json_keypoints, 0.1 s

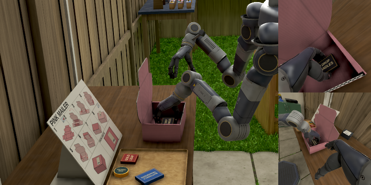R 397 -265 952, -20 38 -90, 78 62 9, 96, tips 15 -12 123, 21 106 124, 4 107 125, -13 107 122, -28 104 102. L 471 -54 799, 0 0 -100, -100 5 0, 51, tips 15 -13 125, 21 -79 126, 4 -79 125, -13 -79 122, -28 -76 109. Base. Camera 303 1637 1595, 16 -92 -36, -99 -14 -7
{"right": {"points": [421.2, -311.4, 1060.7, 351.8, -301.3, 947.3, 442.5, -229.7, 957.5], "thumb": [14.8, -12.0, 122.8], "index": [20.8, 105.5, 124.2], "middle": [3.6, 106.7, 125.4], "ring": [-12.9, 106.7, 121.6], "little": [-28.2, 104.3, 102.3]}, "left": {"points": [470.5, -53.9, 919.5, 435.0, -51.8, 799.5, 506.1, -55.5, 799.5], "thumb": [15.3, -13.2, 124.5], "index": [21.2, -79.3, 125.6], "middle": [4.4, -79.4, 125.4], "ring": [-12.6, -79.0, 121.6], "little": [-27.6, -75.6, 109.4]}, "base": [0.0, 0.0, 0.000]}

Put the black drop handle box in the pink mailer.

{"right": {"points": [421.2, -311.3, 1060.7, 351.8, -301.2, 947.4, 442.5, -229.6, 957.6], "thumb": [15.6, -11.7, 122.9], "index": [20.7, 105.8, 124.6], "middle": [3.5, 106.8, 125.3], "little": [-28.1, 104.5, 102.1]}, "left": {"points": [470.6, -54.0, 919.8, 442.5, -52.2, 799.8, 498.8, -55.1, 799.8], "thumb": [14.3, -23.2, 123.5], "index": [21.2, -74.3, 125.6], "middle": [5.2, -76.3, 125.2], "ring": [-12.5, -77.3, 121.6], "little": [-27.7, -75.4, 109.4]}, "base": [-0.1, -0.2, 0.000]}
